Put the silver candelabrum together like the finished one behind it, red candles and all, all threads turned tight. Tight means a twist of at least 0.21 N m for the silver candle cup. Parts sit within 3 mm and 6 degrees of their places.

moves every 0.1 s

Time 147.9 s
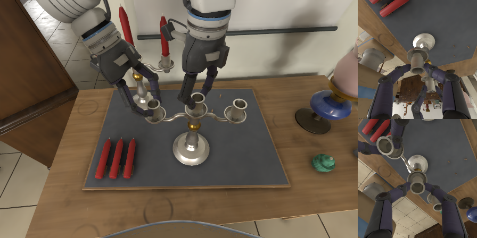C554 R512568315500600500569500572023t500480646i500520646e557480279 L486574315543588483537500593023t500520645i500481646e409508296 E499554

R501499498500554500500
R501499498500557500500t500516494
R500499498500556500500
R500499498500556500500
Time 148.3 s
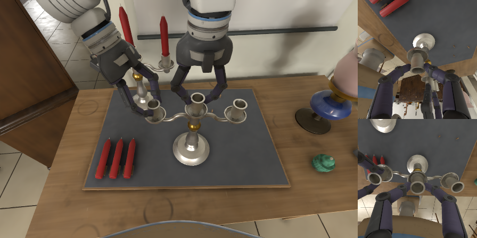C554 R512568315500600500600500498022t500481646i500520646e559483283 L486574315543588483537500593023t500520645i500481646e409508296 E499554

R500498498500556500500
R500499498500557500500
R500499498500556500500
R500499498500557500500
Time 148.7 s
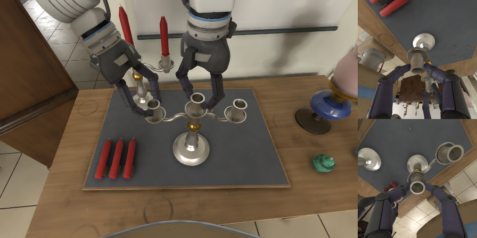C554 R511568315500600500565500424022t500480646i500520646e560487287 L486574315543588483537500593023t500520645i500481646e409508296 E499554

R500499498500557500500e497505505
R499498499500555500500e496501501
R499498499500555500500e496501500
R500499499500556500500e497501500
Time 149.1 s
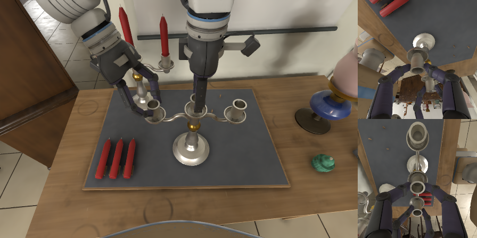C554 R511569315500600500487500401022t500480646i500520646e560489289 L486574315543588483537500593023t500520645i500481646e409508296 E499554

R500499499500556500500e498502501
R499498499500557500500e498501501
R499498499500557500500e498500500
R500499499500556500500e499502501
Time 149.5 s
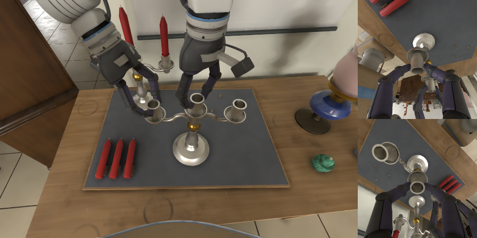C554 R511569315500600500418500443022t500480646i500519646e560489289 L486574315543588483537500593023t500520645i500481646e409508296 E499554

R500499500500557500500e499501500
R500498500500556501500e499500499
R500498500501557500500e500501501
R501498499501557500500e499501501
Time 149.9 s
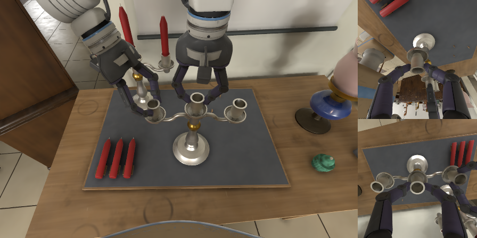C554 R511568315500600500403500524022t500480646i500519646e560489289 L486574315543588483537500593023t500520645i500481646e409508296 E499554

R501499500500556500500e500501501
R501498500500553501500e500501500
R501498500500534500500
hold
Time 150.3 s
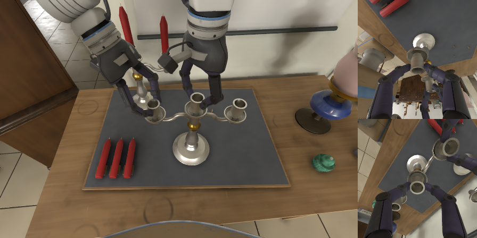C554 R511568315500600499441501581022t500480646i500519646e560489289 L486574315543588483537500593023t500520645i500481646e409508296 E499554

R501498499501502500500
hold
hold
Rt500513495i500483494
Rt500504498i500494498
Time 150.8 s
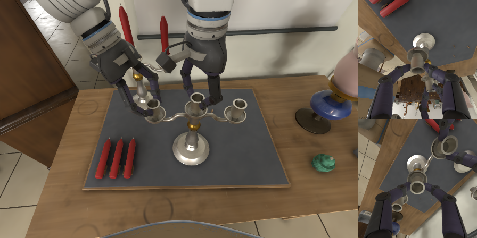C554 R511568315500600500442500582024t500479646i500520646e560489289 L486574315543588483537500593023t500520645i500481646e409508296 E499554

Rt500499500i500501500
Rt500497500i500503500
R501499499t500496500i500505500
R501499499t500494500i500507500
Ri500505500
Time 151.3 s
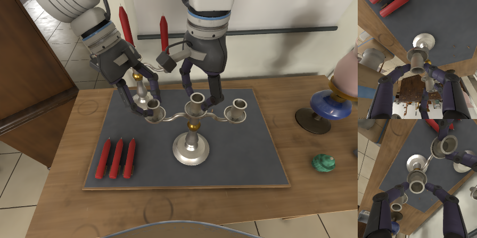C554 R512568316500600500442500582035t500473646i500526646e560489289 L486574315543588483537500593023t500520645i500481646e409508296 E499554

Rt500498500
R501499498500496500500
R501499498500477500500
R500499498500456500500
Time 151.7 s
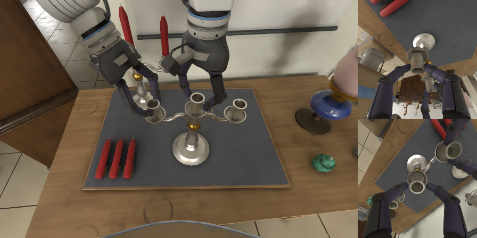C554 R512568315500600500425500566038t500472646i500527646e560488288 L486574315543588483537500593023t500520645i500481646e409508296 E499554

R500500498500445500500e497491492
R500500498500443500500
R501499499500444500500
R501499499500444500500
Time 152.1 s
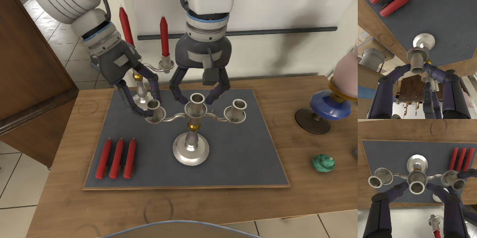C554 R511569315500600500401500489038t500472646i500527646e559485285 L486574315543588483537500593023t500520645i500481646e409509296 E499554

R501499498500443500500e496492490
R501499498500444500500
R501499498500443500500
R501499499500443500500
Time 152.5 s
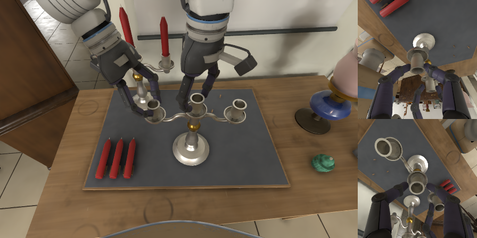C554 R511569315500600500442500419038t500472646i500527646e558482281 L486574315543588483537500593023t500520645i500481646e409509296 E499554

R501498499500443500500
R501499499500444501500e498499497
R501499498500444501500e500501501
R501499499500444500500e500502502
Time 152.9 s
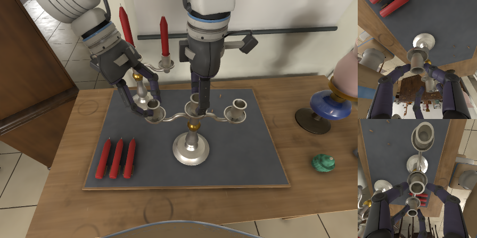C554 R511569315500600500522500402038t500472646i500527646e557480278 L486574315543588483537500593023t500520645i500481646e409508296 E499554

R501498499501443500500e499502502
R501499499500444500500e499502502
R501499499500444500500e499501501 Lt500487495i500519493
R501499499500444500500e499501501
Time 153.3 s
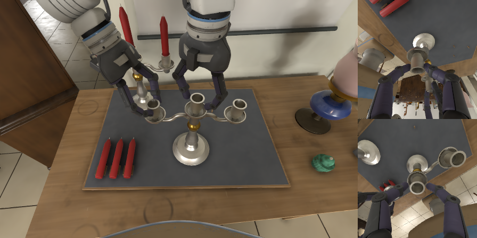C554 R511569315500600500587500451038t500472646i500527646e557480278 L486574315543588483537500593023t500520645i500481646e409508296 E499554

R501499499501443500500e499501501
R501499499500443500500e500501502
R501499499500444500500e499501501
R501499499500443500500e499501501
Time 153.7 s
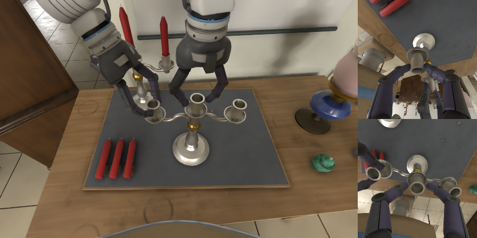C554 R512569315500600500595500533038t500472646i500527646e557480278 L486574315543588483537500593023t500520645i500481646e409508296 E499554

R501499499500443500500e500502501
R500498499500448500500e500502501
R500498499500468500500
R501499498500488500500
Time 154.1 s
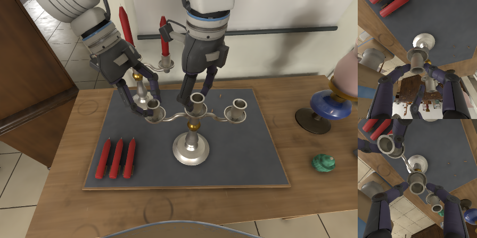C554 R511569315500600500559500580038t500472646i500527646e556480278 L486574315543588483537500593023t500520645i500481646e409508296 E499554

hold
R501499499
Rt500505500i500495500
hold
Rt500505500
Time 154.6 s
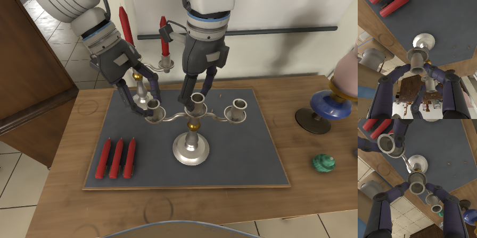C554 R512569315500600500559500580031t500476646i500524646e557480278 L486574315543588483537500593023t500520645i500481646e409508296 E499554

Rt500505500i500495500
Rt500505500i500495500
Rt500500499
Rt500503499i500496499
Rt500510496i500487495
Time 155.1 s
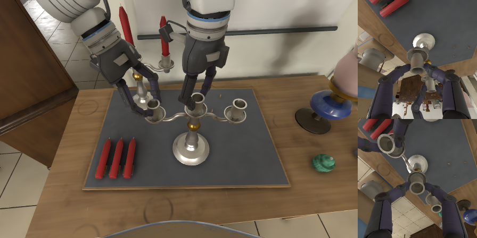C554 R512569315500600500559500580023t500479646i500519646e557480278 L486574315543588483537500593023t500520645i500481646e409508296 E499554

Rt500517494i500479491
Rt500518493i500477490
R501498499500504500500
R501498499500523500500
R501498499500544501500
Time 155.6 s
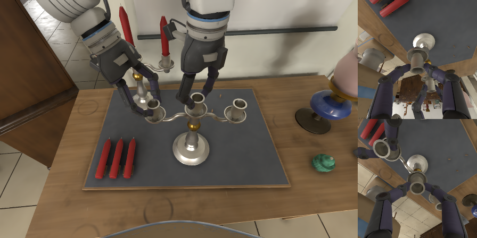C554 R512569315500600500577500564022t500480646i500519646e557480279 L486574315543588483537500593023t500520645i500481646e409508296 E499554

R501498498500555501500
R501498498500555500500
R501498498500556499500
R501498498500557500500 Lt500489496i500516494
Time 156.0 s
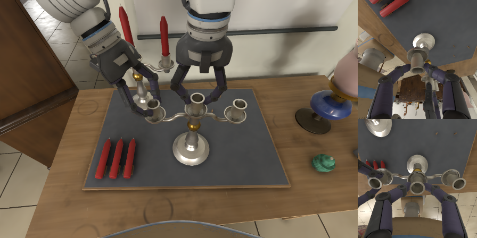C554 R512569315500600500599500487022t500480646i500519646e559484283 L486574315543588483537500593023t500520645i500481646e409508296 E499554

R501498498500557500500
R501498498500555500500
R501498498500555500500
R501498498500556500500
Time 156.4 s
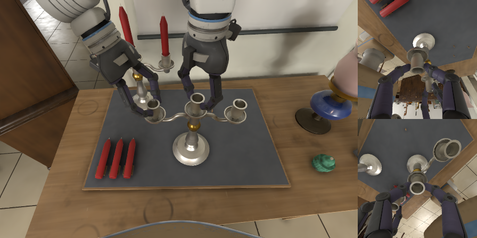C554 R512569315500600500556500417022t500480646i500519646e561488288 L486574315543588483537500593023t500520645i500481646e409508296 E499554

R501498498500556500500e498504504
R501498498500555500500
R500498498500556500500e498501500
R500498498499556500500e498500499
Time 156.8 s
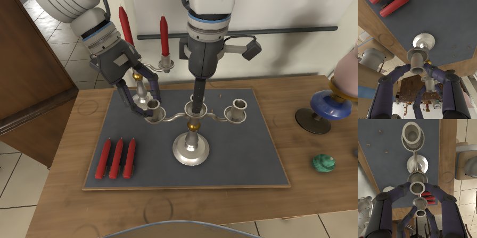C554 R511569315500600500476500403022t500480646i500519646e561489289 L486574315543588483537500593023t500520645i500481646e409508296 E499554

R500498498500556500500e498500500
R500498498500556500500e498499499 Lt500493498i500510497
R500498498500556500500e498500500
R500498498500557500500e499502501
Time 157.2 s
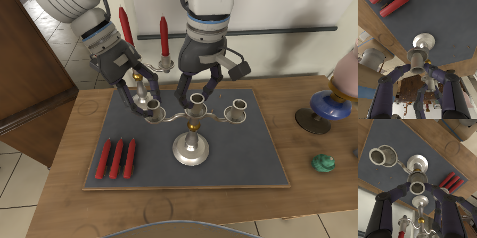C554 R511569315500600500413500451022t500480646i500519646e560489289 L486574315543588483537500593024t500521646i500480646e409508296 E499554

R500498499500558501500e499501500
R500498499500557501500e499500500
R501498499500557500500e498500500
R500498499500557500500e498500500
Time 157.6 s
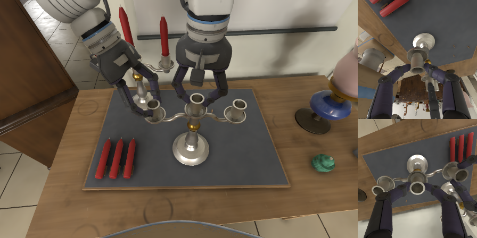C554 R511569315500600500406500534022t500480646i500519646e560489289 L486574315543588483537500593024t500521646i500480646e409508296 E499554

R500498499500556500500e499502501
R501498499500552501500
R501498499500534500500
R501498499500513500500
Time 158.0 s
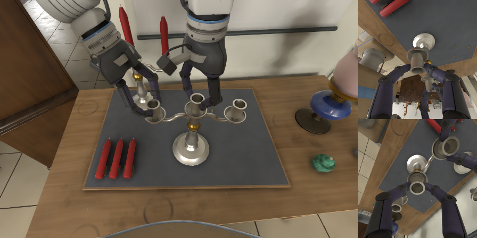C554 R511569315500600500442500581022t500480646i500519646e560490290 L486574315543588483537500593024t500521646i500480646e409508296 E499554

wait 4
R500497499
hold
hold
Rt500512496i500483494
Rt500504499i500494498
Rt500499500i500501500
Rt500497500i500503500
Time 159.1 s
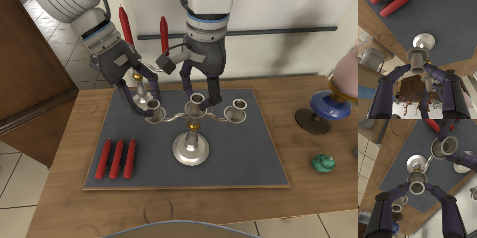C554 R511569315500600500442500581025t500479646i500520646e560490290 L486574315543588483537500593024t500521646i500480646e409508296 E499554

Rt500496500i500505500
Rt500495499i500506500
hold
Rt500498500
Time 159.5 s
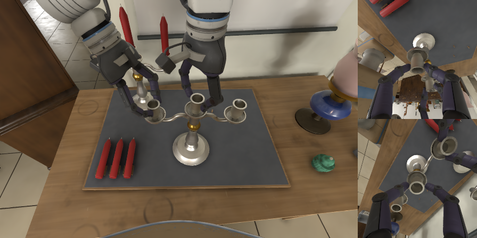C554 R511569315500600500442500581036t500473646i500525646e560490290 L486574315543588483537500593024t500521646i500480646e409508296 E499554

R502499498500496500500
R501499498500477500500
R501499499500456500500e498493493
R501499499500446500500
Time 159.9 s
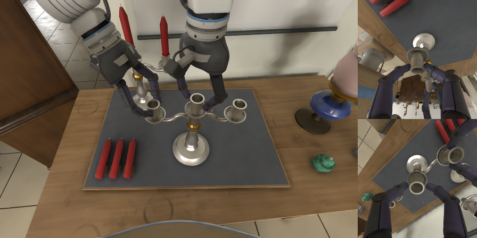C554 R511569315500600500418500558037t500473646i500527646e560489288 L486574315543588483537500593024t500521646i500480646e409508296 E499554

R501499498500444500500
R501499498500443500500
R501499498500444500500e497492491
R501499498500444500500
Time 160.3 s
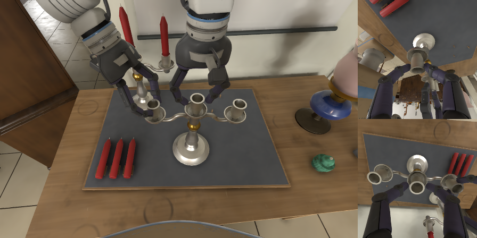C554 R511569315500600500402500479037t500473646i500527646e559485285 L486574315543588483537500593024t500521646i500480646e409508296 E499554

R501499498500444501500
R500499499500443501500
R501499499500444500500e494493490
R501498499501445500500
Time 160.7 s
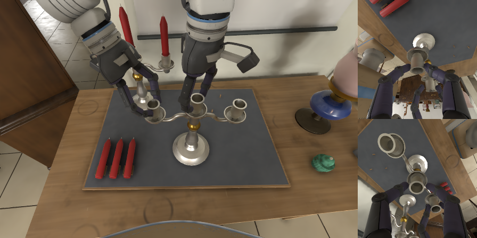C554 R511569315500600500451500413037t500473646i500527646e558482281 L486574315543588483537500593024t500521646i500480646e409508296 E499554

R501498498501444500500
R501499499500443500500e498499497
R501499499500444500500e499501502
R501499499500444500500e500502503
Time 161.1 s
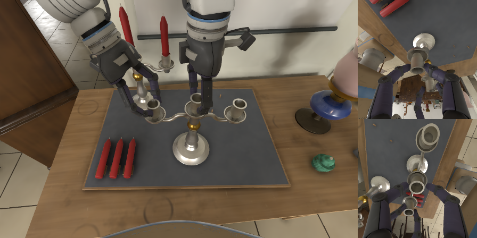C554 R511569315500600500532500405037t500473646i500527646e557480279 L486574315543588483537500593024t500521646i500480646e409508296 E499554

R501499499500444500500e500502502
R501499499500444500500
R501499499500443500500e499500500
R501499498500443500500e501502503
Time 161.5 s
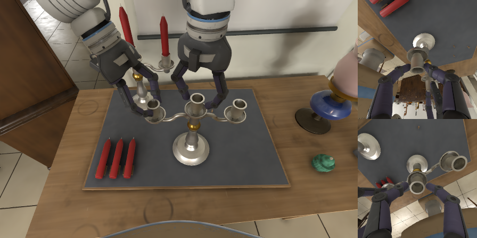C554 R512569315500600500592499460037t500473646i500527646e557480278 L486574315543588483537500593024t500521646i500480646e409508296 E499554

R501499499500445501500e501502503
R501499499500444501500e500501501
R501498499501444500500e499501501
R501498499501443500500e499502502
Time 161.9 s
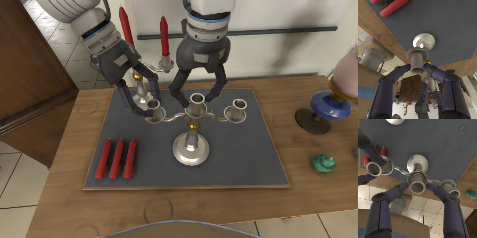C554 R511569315500600500591500541037t500473646i500527646e557480278 L486574315543588483537500593024t500521646i500480646e409508296 E499554

R501499499500447500500
R501499499500467500500e498501501
hold
R501499499500498500500
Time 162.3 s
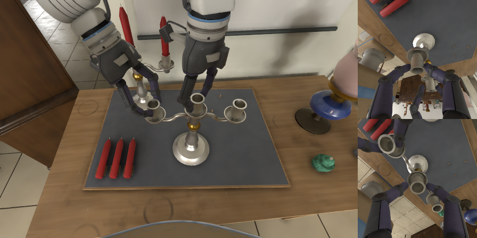C554 R511569315500600500560500580037t500473646i500527646e557480278 L486574315543588483537500593024t500521646i500480646e409508296 E499554

hold
hold
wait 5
Rt500505500i500496500
hold
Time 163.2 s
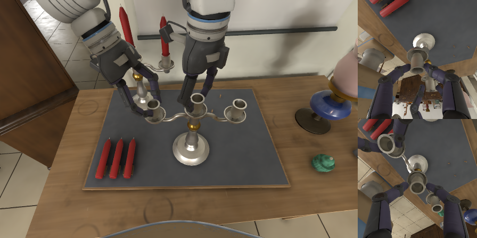C554 R512569315500600500560500580036t500474646i500526646e557480278 L486574315543588483537500593024t500521646i500480646e409508296 E499554

Rt500505500i500496500
Rt500505500i500496500
Rt500505500i500496500
R501500499t500500499i500496500
Rt500504499i500495499
Rt500510496i500486495
Rt500517494i500479491
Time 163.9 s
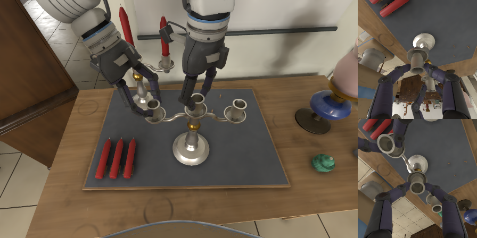C554 R512569315500600500560500580024t500479646i500520646e557480279 L486574315543588483537500593024t500521646i500480646e409508296 E499554

Rt500517493i500477490
R501499498500513500500t500517494
R501498498500535500500i500478491
R501498499500550500500
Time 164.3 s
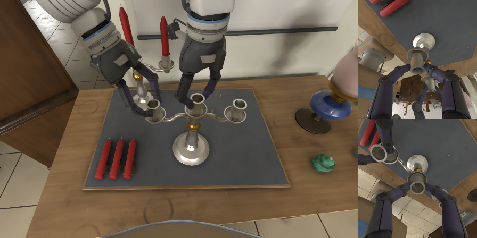C554 R512569315500600500583500555023t500481646i500520646e557481280 L486574315543588483537500593024t500521646i500480646e409508296 E499554

R501499499500555500500
R501499498500555500500
R501499498500555500500
R501499498500557500500
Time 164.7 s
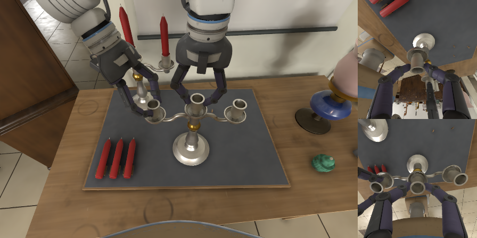C554 R511569315500600500597500476023t500481646i500520646e559484284 L486574315543588483537500593024t500521646i500480646e409508296 E499554

R501498498500556500500
R501498498500557500500
R500499498500556500500
R500499498500556500500e499508507
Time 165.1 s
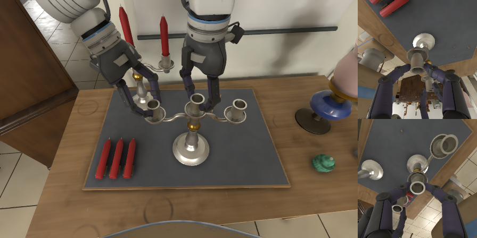C554 R511569315499600500547500412023t500481646i500520646e561488288 L486574315543588483537500593024t500521646i500480646e409508296 E499554

R500498498500556500500e498503502
R500498498500556500500e497501500
R500499498499555500500e497501500
R500499498499556500500e497500500
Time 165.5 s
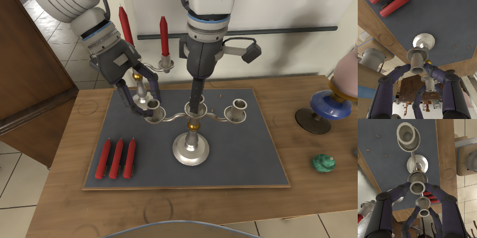C554 R511569315500600500466500406023t500480646i500520646e561489289 L486574315543588483537500593024t500521646i500480646e409508296 E499554

R500498498500557500500e498500500
R500498498500556500500e498502501
R500499499500556500500e498501500
R500498499500555501500
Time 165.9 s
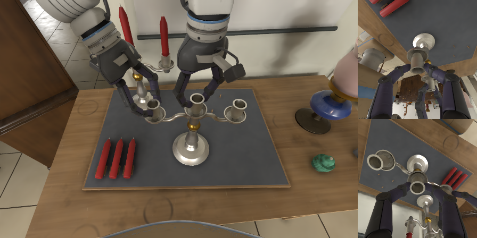C554 R511569315500600500408500462023t500480646i500520646e560489289 L486574315543588483537500593024t500521646i500480646e409508296 E499554

R500498499500555501500e499501501
R500499499500557500500e497498498
R500498499500557500500e497500499
R500498499500556501500e499501501
